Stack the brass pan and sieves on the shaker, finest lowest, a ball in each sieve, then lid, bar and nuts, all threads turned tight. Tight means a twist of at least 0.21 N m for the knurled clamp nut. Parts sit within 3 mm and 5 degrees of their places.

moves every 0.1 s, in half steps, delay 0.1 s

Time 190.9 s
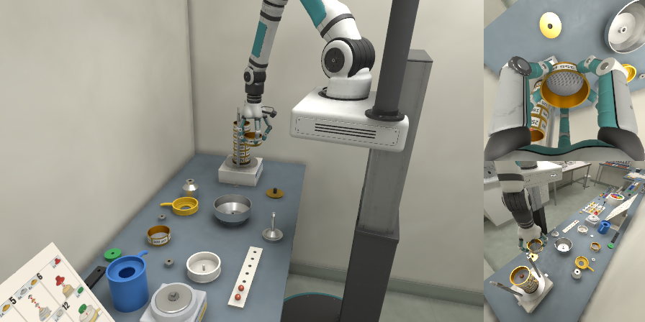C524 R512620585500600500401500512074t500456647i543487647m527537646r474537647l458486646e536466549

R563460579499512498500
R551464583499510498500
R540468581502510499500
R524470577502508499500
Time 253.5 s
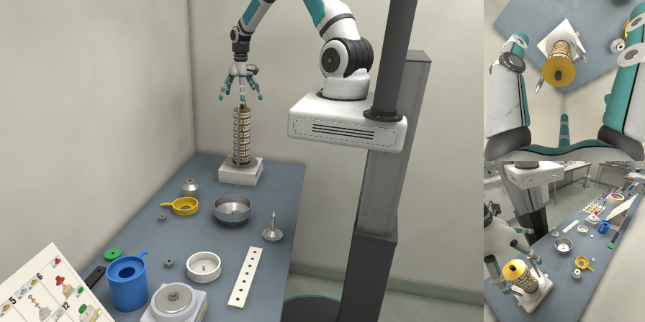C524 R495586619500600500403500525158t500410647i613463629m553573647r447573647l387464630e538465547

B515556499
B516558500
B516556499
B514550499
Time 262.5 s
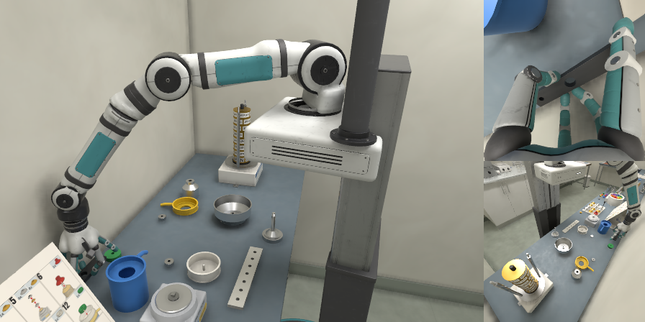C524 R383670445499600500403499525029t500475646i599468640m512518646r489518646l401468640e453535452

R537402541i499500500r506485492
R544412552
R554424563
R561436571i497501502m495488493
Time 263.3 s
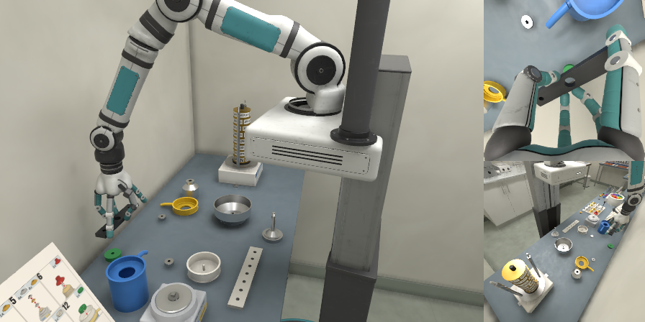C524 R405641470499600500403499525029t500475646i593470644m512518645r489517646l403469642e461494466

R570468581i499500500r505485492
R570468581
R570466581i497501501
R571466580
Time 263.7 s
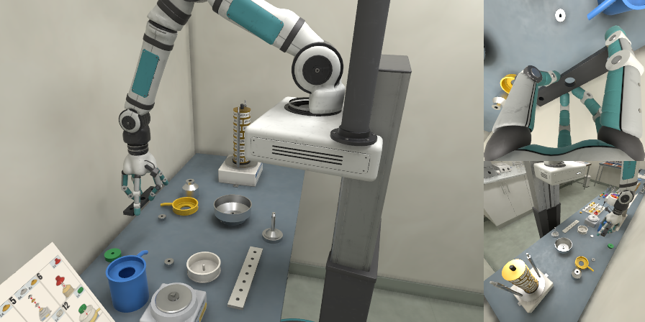C524 R420634488499600500403499525029t500475646i592470644m512517645r488517646l403469642e468483477

R571468580
R571468580
R571468580
R570468581
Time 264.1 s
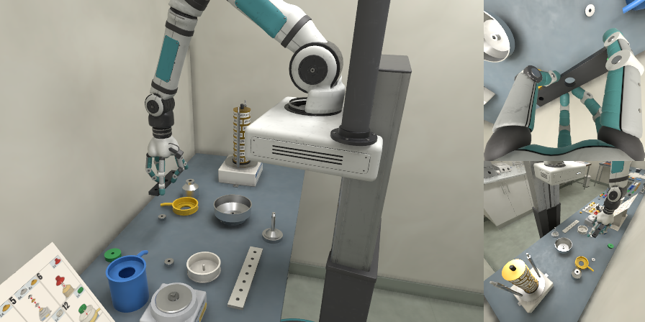C524 R435627505499600500403499525029t500475646i589471645m512517645r488517646l403469642e477474487

R570468581m497487494r505484492
R571468580
R571468580
R570468581
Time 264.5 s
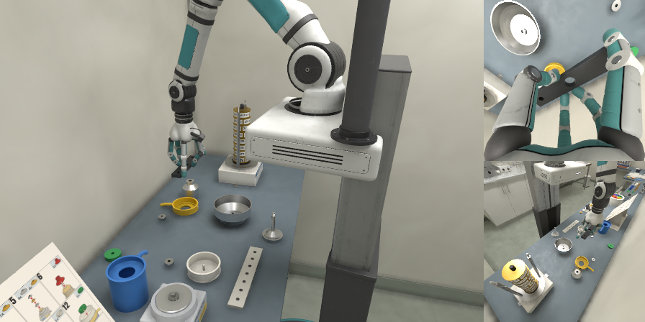C524 R450621523499600500403499525029t500475647i589471645m513517645r489517646l403469642e488468496

R570468581
R571468580
R570468581
R569468580
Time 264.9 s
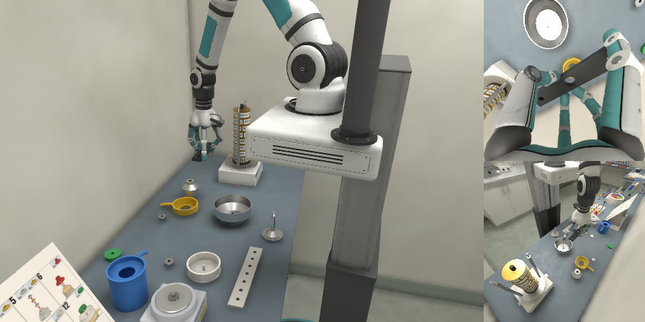C524 R467613543499600500403499525029t500475647i589471645m513517645r489517646l403469642e503463505

R567468581r504484491
R565468582
R565468585
R565468585
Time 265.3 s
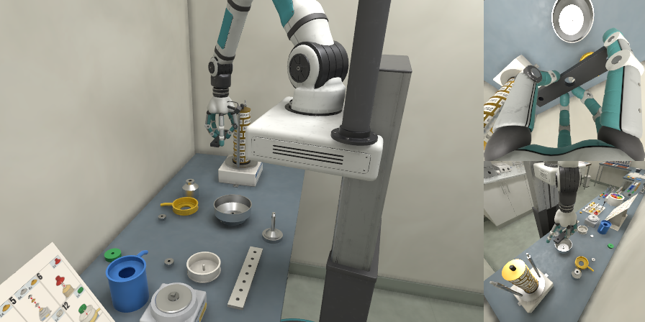C524 R481607561499600500403499525028t500474647i589471645m513517645r489517645l403469642e513461510

R563466586m498488495r503484493
R560466585
R560468585
R560468585
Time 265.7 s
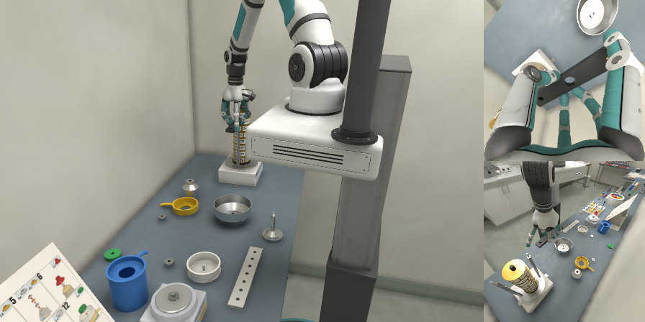C524 R494600580499600500403499525029t500474647i589471645m513517646r488517646l403469642e520463515

R559468588
R558468589
R557468587
R556468586
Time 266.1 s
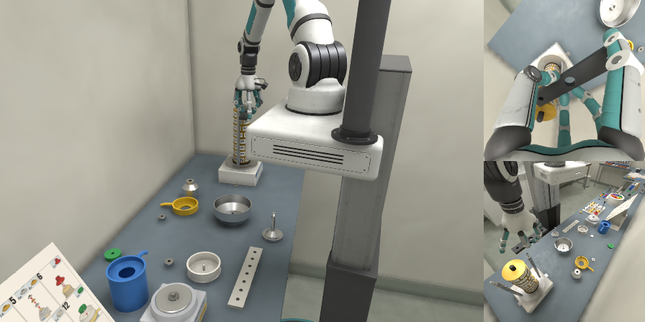C524 R505594597499600499403499525029t500474647i589471645m513517646r488517646l403469642e525466520

R552470580
R547472575
R532474567
R515478559
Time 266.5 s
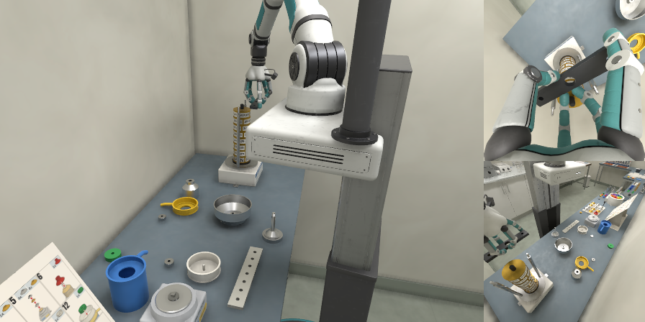C524 R516588614499600499403499525029t500474647i589471645m513517646r488517646l403469642e530472528

R486484546
R461488536
R440494525m499488495r503483492
R433496518
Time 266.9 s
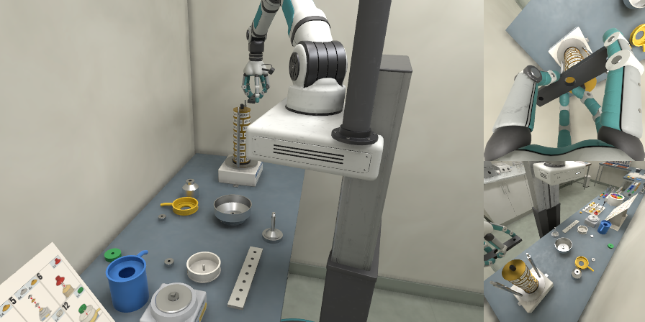C524 R511586625500600500403500525029t500474647i589471645m513517646r488516646l403469642e529479533

R442500513
R458504508
R476512503
R488516500
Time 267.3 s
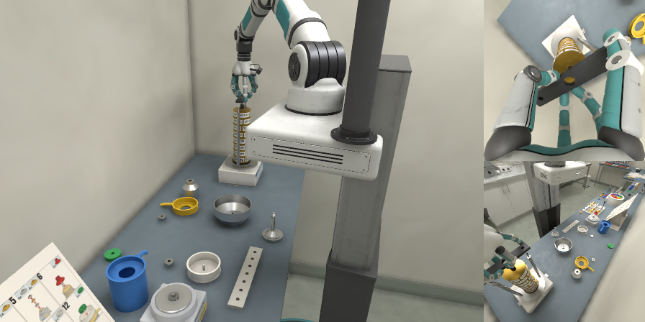C524 R499587628500600500403500525029t500474647i589471645m513517646r488516646l403469642e523485536

R498512497
hold
hold
hold
hold
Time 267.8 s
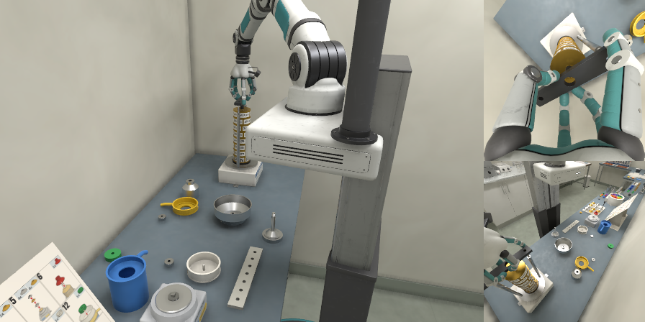C524 R499589628500600500403500525029t500474647i589471645m513517646r488516646l403469642e522486537

hold
hold
R501496494
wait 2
R500498496
hold
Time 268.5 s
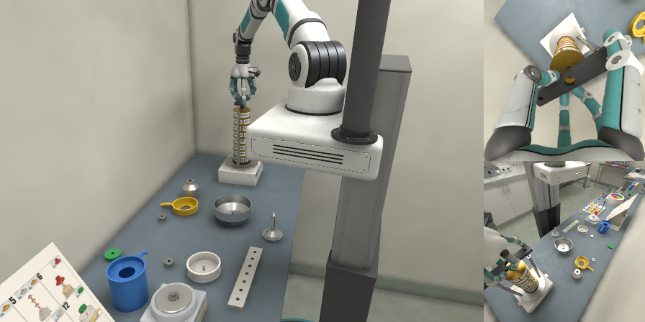C524 R499589627500600500403500525029t500474647i589471645m513517646r488516646l403469642e522486537

Rr502483492
R501502497
R501506497
R501508497502498499500
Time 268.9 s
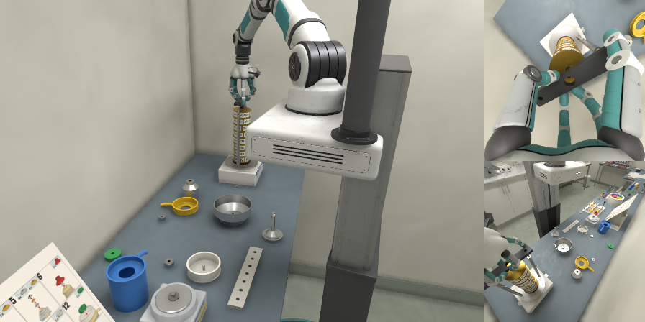C524 R499590627500600500403500525029t500474647i589471645m513517646r488516646l403469642e522486537

R501508497
R501508497m500488496
R501506497
R501506497
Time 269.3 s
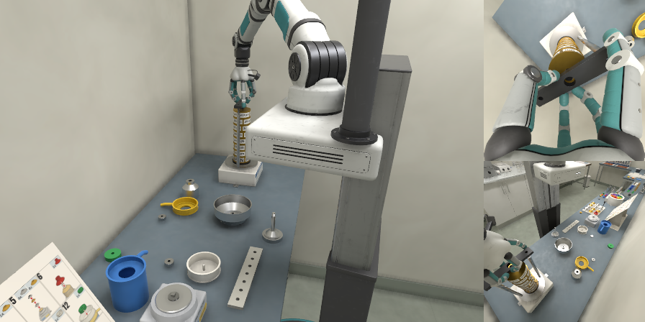C524 R498593627500600501403500524029t500474647i589471645m513516646r488516646l403469642e522487537

R502508496
R502508496
R502506496
R501506497
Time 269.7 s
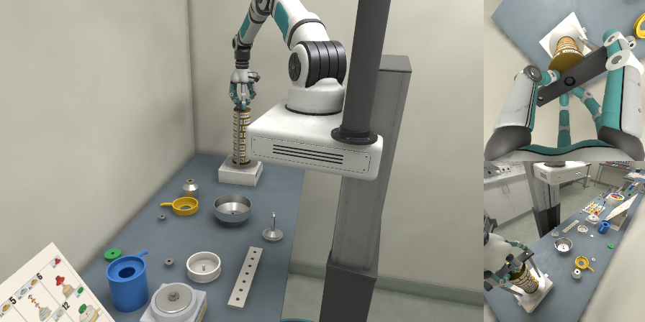C524 R499595627500600501403500524029t500474647i589471645m513516646r488516646l403469642e522488538

R501508497
R501508497
R501506497
R501506497
